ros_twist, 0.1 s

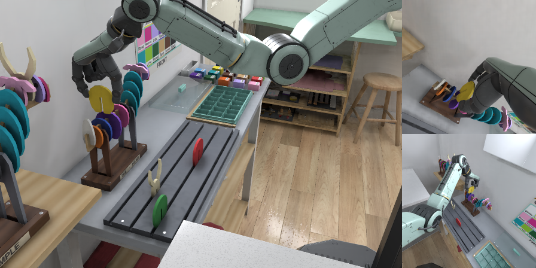R 770 272 214, 0 -14 -99, 100 -7 1, 39, tips 20 16 149, 20 95 150, 8 54 76, -13 51 68. Base. Camera 343 1002 580, 21 -84 -50, -97 -26 3

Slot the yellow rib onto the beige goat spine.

twist: {linear: {x: 0.002, y: 0.001, z: -0.024}, angular: {x: 0.00, y: 0.00, z: 0.00}}
gripper: {position: 0.024}
thumb: {thumb_x: 0.000, thumb_y: 0.000, thumb_z: 0.000}
index: {index_x: 0.000, index_y: 0.000, index_z: 0.000}
middle: {middle_x: 0.000, middle_y: 0.000, middle_z: 0.000}
ring: {ring_x: 0.000, ring_y: 0.000, ring_z: 0.000}
cmd_vel: {linear: {x: 0.000, y: 0.000}, angular: {z: 0.00}}
